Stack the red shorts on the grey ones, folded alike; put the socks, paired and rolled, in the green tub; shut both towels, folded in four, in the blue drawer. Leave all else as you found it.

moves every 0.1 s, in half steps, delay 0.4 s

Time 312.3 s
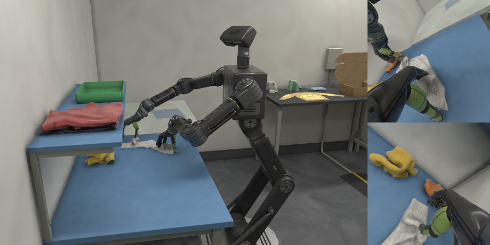C519 R412671705489599499402489485057t515511624i521582625m504583625r487583622l472586609e500607757 L474685683499600501566502425096t515513623i521395625m504394625r487393622l472395602e511629591

hold
hold
hold
Lm499501500
R505492504 L501496498
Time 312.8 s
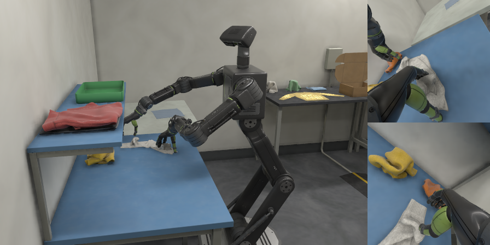C519 R411669705491600499402491485057t515511624i521582625m504583625r487583622l472586609e499605757 L474685683499600502566502425096t515513623i521395625m504394625r487393622l472395602e511629591

R510478517 L503488500
R515468528 L503480500t500498501i500501500m500501500r500501500l500501501e491486499
R517468532 L503478500
R517470532500496500500 L503480500t500497501i500501500r500507500l500505503
R517472534500492500500 L501480498t500485504i500506502m501505501r500508500
R519476536500490500500 L502482497t500495501i500501499m501505500r500504500l500502501
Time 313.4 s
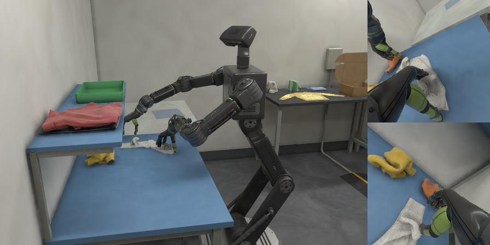C519 R412666708491600499402491485057t515511624i521582625m504583625r487583622l472586609e500604759 L474683683499600502566502425096t515513623i521395625m503394625r487393622l472395602e511628591

R519478536500488500500 L504484498r500501500l501501500
R519478538500488500500 L504484498t500501499i500499499m500504500r500502500l501502501
R521480540500488500500 L504484498t500499500m500501500
R521482540500488500500 L504484495t500486502i500507501m500504500r500505500l500502501
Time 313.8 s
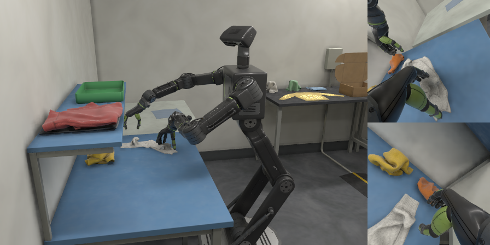C519 R416661716491600499402491481057t515511624i521582625m504583625r487584622l472586609e504601766 L474679684499600501566502425090t515505625i521403627m504397626r487400622l472400605e510626590

R521482540500486500500 L504486495t500497500i500504500m500504500
R522482538498488499500 L505488496t500499499m500504500r500504500l500504502
R525484538498488499500e524484525 L505490496i500501499m500505500r500504500
R525484538500488500500 L505492496t500500499i500503500m500505500r500504500l500504502
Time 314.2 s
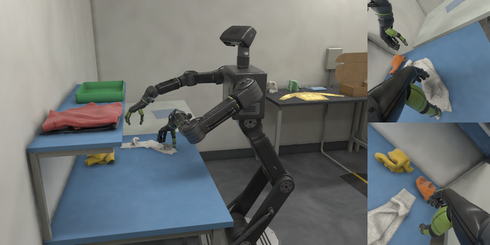C519 R420657724491600498404491472057t515511624i521582625m504583625r487584622l472586609e510598774 L474676683499600501566502425086t515503625i521402626m504401626r487402622l473403606e509625590

R525482538500486500500 Lt500497500m500505500r500505500l500503501
R526484536500486500500 L505498496t500495500i500504500m500505500r500505500l500505501
R526484536500484500500 L505498494t500495500m500505500r500505500
R527484534501484498500 L506498495t500496500i500503500m500505500r500505500l499503500
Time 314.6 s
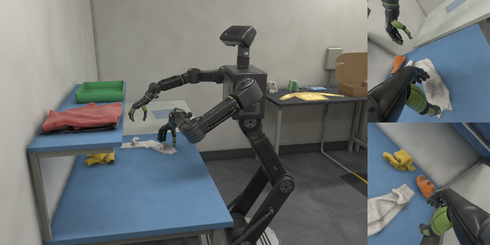C519 R424654733491600497408491463057t515511624i521582625m504583625r487584622l472586609e516595780 L475674683499600501566502425078t515500625i521407626m504407625r487407622l473407608e509624589

R530482534501484498500 L506500495t500496500i500504500m500505500r500504500l499500499
R531484535500484500500 L506500495t500496500i500504500m500505500r500505500l499498499
R531488535500484500500 L506500495t500496500m500505500r500504500l499497498
R530490534500484500500 L506502495t500496500i500504500m500505500r500504500l499497498
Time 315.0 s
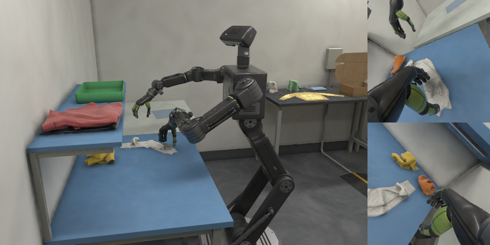C519 R429651742492600496412491453057t515511624i521582625m504583625r487584622l472586609e523594785 L475674682499600501566502425068t515495624i521412626m504413626r487413622l473415610e509624588

R530492534500484500500 L505504494t500496500i500504500l499492498
R530494537500484500500 L504514495t500496500i500504500
R530496537500482500500 L502532497t500492499i500504499m500503499
R525496530500486500500 L504538498t501480497i500510499m500505499l500498499
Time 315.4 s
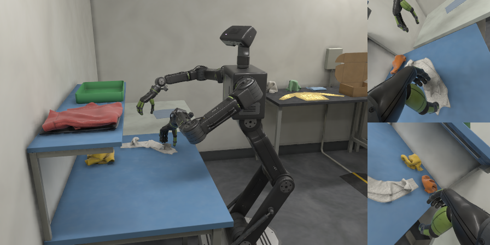C519 R436648750492600495419491442057t515511624i521582625m504583625r487584622l472586609e529593789 L477675682499600501566502425058t515491625i521416626m504419626r487419622l473418611e510624587

R514498515 L504522498t500497500i500502500m500502500r500504500l500507500
R504496501501498498500 Lt500504501i500499501m500498501r500501500l500509500
L501498498
R502498497500500500500 Lr500498500l500502500
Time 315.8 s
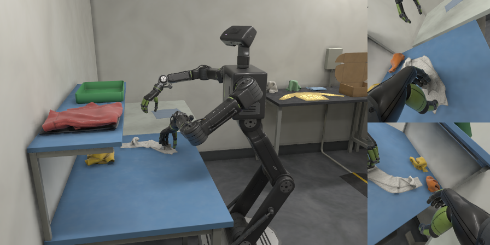C519 R442648758493600494427491433057t515511624i521582625m504583625r487584622l472586609e535592792 L477680681499600501566502425047t515484624i521421625m504422625r488420622l472410609e511626587

hold
hold
L502500501505500504500
L500502500507500507500
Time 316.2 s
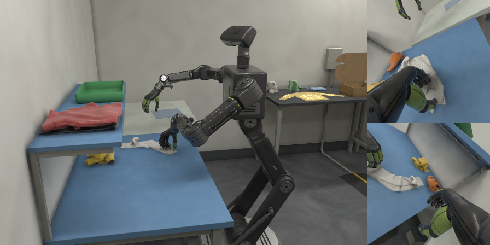C519 R442647759493600494428491431057t515511624i521582625m504583625r487584622l472586609e536592793 L477682681499600501566502425047t515484625i521422626m504422626r487422622l472419609e512628587

L501502498505500506500
hold
hold
R501496498
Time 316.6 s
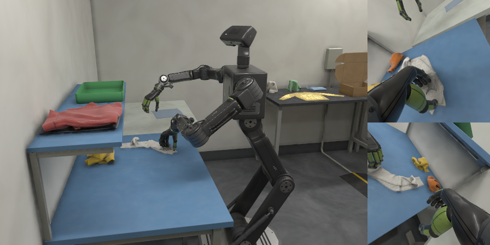C519 R443648759493600494428491431057t515511624i521582625m504583625r487584622l472586609e536592793 L477682681497600503566504425048t515485625i521422626m504422626r487421622l472419609e512628587

L501500498
L501502498
L501504498
hold
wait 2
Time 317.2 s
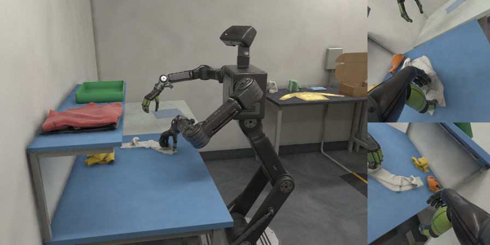C519 R443648759493600494428491431057t515511624i521582625m504583625r487584622l472586609e536592793 L477682681495600505566507425048t515485625i521422626m504422626r487421622l472419609e514629586

hold
L503500500
L501502498
L501502498
hold
Lm499499499
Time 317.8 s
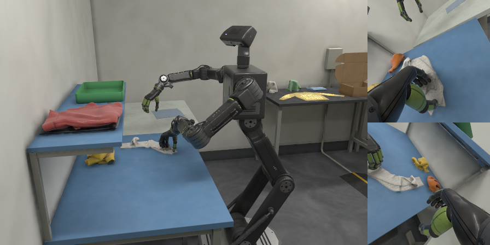C519 R442648759493600494428491431057t515511624i521582625m504583625r487584622l472586609e536592793 L476683681495600505566507425048t515485625i521422626m504422626r487421622l472419609e514630586

hold
hold
L502502497
L502504497
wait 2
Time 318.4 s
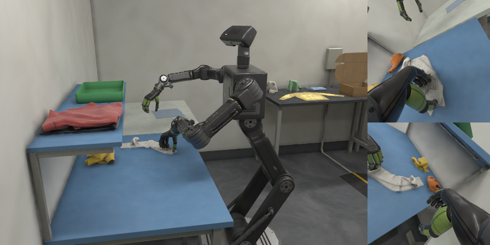C519 R443648759493600494428491431057t515511624i521582625m504583625r487584622l472586609e536592793 L476684682495600505566507425048t515485625i521422626m504421625r487421622l472419609e514630586

Lt500501500
L501502498i501500499
L501504498m501500501
L503506500t499501499
hold
L502506497i500499500
hold
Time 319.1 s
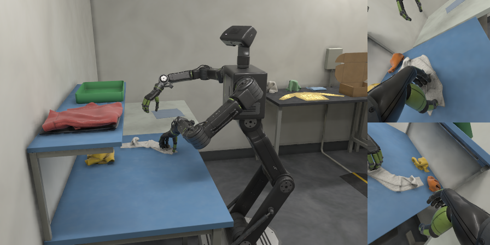C519 R443648759493600494428491431057t515511624i521582625m504583625r487584622l472586609e536592793 L476684682495600505566507425048t515485625i521422626m504421625r487421622l472419609e514630586

hold
L501504498r500503500l500504500
L500504500t501491500i499504500m500502500r500506500l500506500
L499504502t500495501m500504500r500504500l500504500
L499504502i500504500m500505500r500504500l500504500
L499504502t500497500i500504500m500504500l500502500
Lt500496500i500504500m500504500r500504500l500504500e494496505
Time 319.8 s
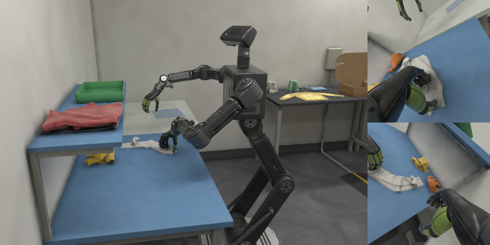C519 R443648759493600494428491431057t515511624i521582625m504583625r487584622l472586609e536592793 L476685682495600505566507425049t515486624i521421625m504421625r488421622l472419609e514631587

L500506500m500504500
L499504502t500496500i500504500m500504500r500505500l500504500
Lt500496500m500504500
L500504500t500496500i500503501m500504501r500505500l500505500
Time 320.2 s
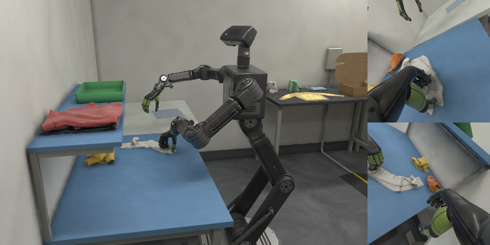C519 R443648759493600494428491431057t515511624i521582625m504583625r487584622l472586609e536592793 L476685683495600505566507425040t515481624i521426625m504426625r488426622l472425609e514630588

L499504502t500496500i500503501m500504501
L499504502t500496500i500504500m500504500r500504500l500505500
L500504500t500496500i500505500m500504500r500503500
L500504500i500502500m500501500r500503500l500503500
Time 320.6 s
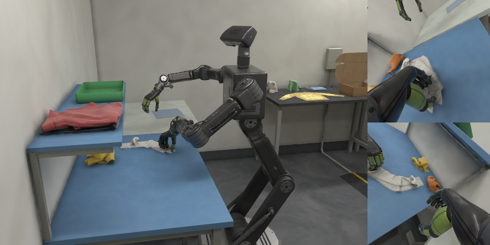C519 R443648759493600494428491431057t515511624i521582625m504583625r487584622l472586609e536592793 L475685683495600505566507425031t515476624i521430625m504431625r488431622l472429609e513630588

Lt501488497i500507499m500503500r500504500l500504500
Lt500498500i500502500m500501501r500501500l501500500
Lt501487496i500507498m500503499r500504500l501503500
Lt500504501i500499500m500499500r500499500l500499500
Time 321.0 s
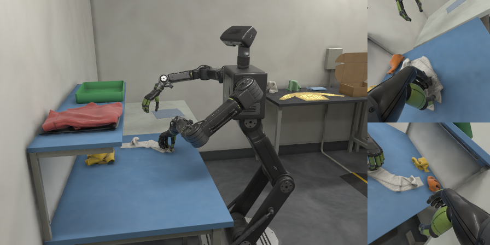C519 R443647759493600494428491431057t515511624i521582625m504583625r487584622l472586609e536592793 L474685684495600505566508425023t515473624i521434625m504435625r488435622l472434609e512630589

Lr500498500l500498500
L502504497t499508502i500497501m500498501
Lt499504501i500498501m500499502r500498500
Lt500501500
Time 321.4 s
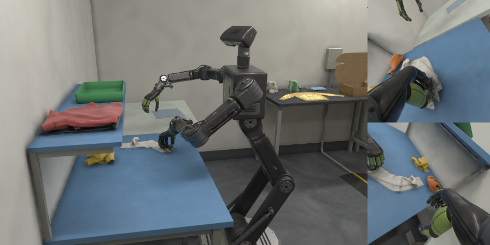C519 R443648759493600494428491431057t515511624i521582625m504583625r487584622l472586609e536592793 L474685685495600506566508425012t515466623i521438625m504438625r488439622l473436609e512630589

Li500498501m499499502
L501504498
L499498502
L496496502t500496501i500503501m500503501r500504500l500504500
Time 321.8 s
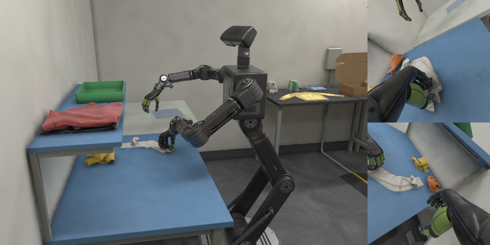C519 R443647759493600494428491431057t515511624i521582625m504583625r487584622l472586609e536592793 L474685684495600505566508425016t515470624i521438625m504438625r488437622l473435609e512630589

Li500504500m500503500
L499498502i500506500m500506500r500505500l500505500
Lt500494500i500507500m500506500r500505500l500506500
L500498500t500494500i500506500r500505500
Lt500493499i500507499m500506499r500505500l500506500
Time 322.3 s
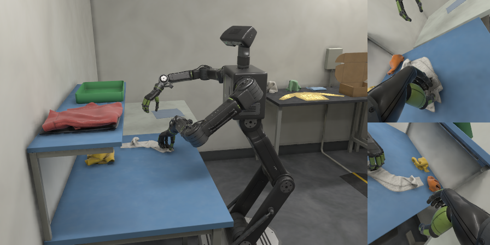C519 R443648759493600494428491431057t515511624i521582625m504583625r487584622l472586609e536592793 L473684685495600505566507425015t515469624i521438626m504439626r488437622l473435609e512629590

L501500498t500493499i500508498m500506499r500506500l500506500
Lt500492499m500506499r500506500l500506500
Lt500494499m501505500r500506500l500506500
Lt500491497m501501499
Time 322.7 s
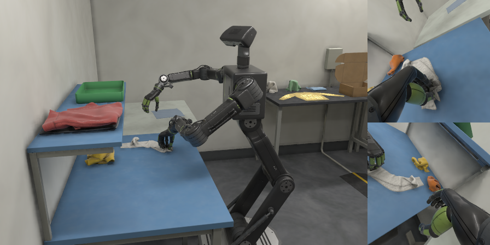C519 R443648759493600494428491431057t515511624i521582625m504583625r487584622l472586609e536592793 L473684686495600505566507425003t515464625i521445626m504445626r488444622l472442609e512629591

Lt501485495i499509497m501502499
Lt502480493i499511496m500503498r500502499
hold
hold
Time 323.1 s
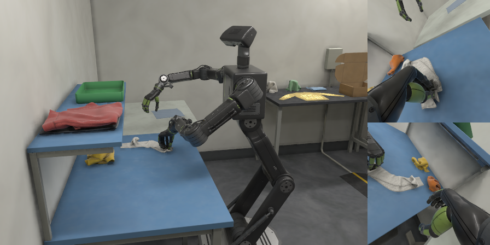C519 R443648759493600494428491431057t515511624i521582625m504583625r487584622l472586609e536592793 L473684686495600505566507425000t515462626i521447626m503450625r487449622l472448610e511629591

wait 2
L507482490493500493500
L512466479485500487500
L520468472480500483500
L527480463480500480500
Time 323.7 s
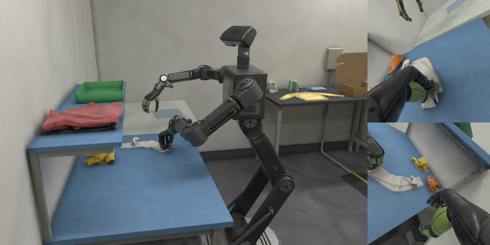C519 R443648759493600494428491431057t515511624i521582625m504583625r487584622l472586609e536592793 L473684686495600505566507425000t515460625i522447626m504452625r487453621l472451610e511629591

L532486456480500480500t502484494
L534490453480500480500
L535494451480500480500
L533496450477500481500e490476493
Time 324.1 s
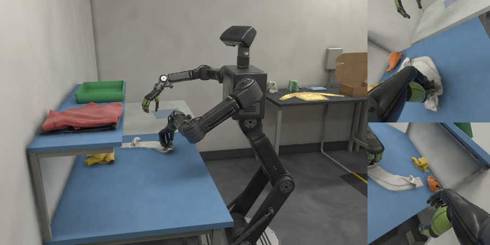C519 R442648759493600494428491431057t515511624i521582625m504583625r487584622l472586609e536592793 L475680682502600498566497425000t515459625i522447626m504453624r487453621l472451610e508624591

L533496447475500480500
L533498445476500478500
L530498452476500478500
L520498465476500478500
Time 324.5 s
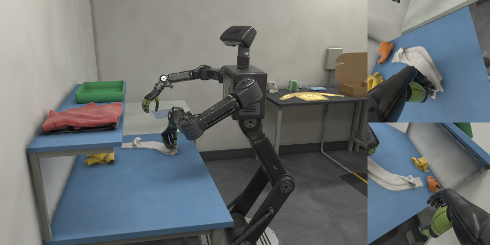C519 R443648759493600494428491431057t515511624i521582625m504583625r487584622l472586609e536592793 L483678671518596480564473428000t515458625i523447627m504453624r487453621l472451610e507620588

L509498484476502478500
L498500499476500478500
L493500510474500478500
L491500513474500478500
